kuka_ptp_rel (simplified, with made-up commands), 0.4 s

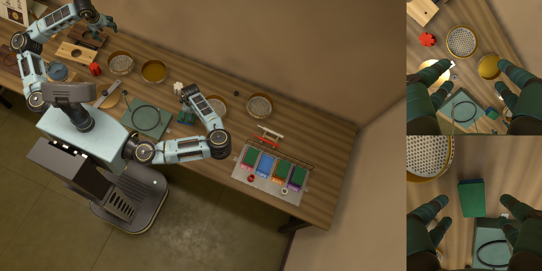R joints 108 64 -121 119 -90 71 48, 418 -246 893, 3 4 -100, -99 -10 -4, 69, tips 18 -43 131, 19 43 131, -19 43 131, -19 -43 131. L joints 99 52 -72 99 -93 102 9, 522 241 1122, 29 0 -96, 76 -60 23, 63, tips 19 39 131, 19 -40 131, -19 -40 131, -19 40 131. Torso joints 681. Base. Camera -196 -551 2283, 36 13 -93, 43 -90 4

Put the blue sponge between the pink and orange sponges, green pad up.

R: PTP_REL {A1 -2.64, A2 -4.19, A3 -0.14, A4 -2.11, A5 -0.84, A6 -0.89, A7 -0.55}
R: GRIP(69.1)
L: PTP_REL {A1 0.02, A2 0.06, A3 0.03, A4 0.13, A5 0.03, A6 0.03, A7 0.07}
